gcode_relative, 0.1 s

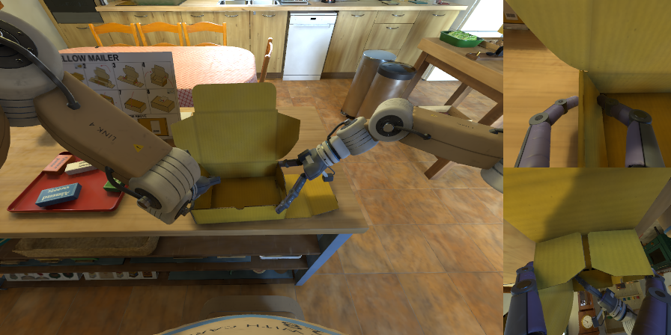R 421 -68 52, -8 73 -67, -99 4 15, 126, tips 0 -82 142, 0 90 137. L 451 145 38, 73 -2 -68, 6 -99 9, 24, tips 0 22 144, 0 -18 144. Base. Head 0 48. Camera 101 -1 483, 67 0 -75, 0 -100 0

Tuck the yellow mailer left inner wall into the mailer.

T2 G91 G1 X1.5 Y0.6 Z-0.8 A0.0 B-0.4 C0.0 S5.8
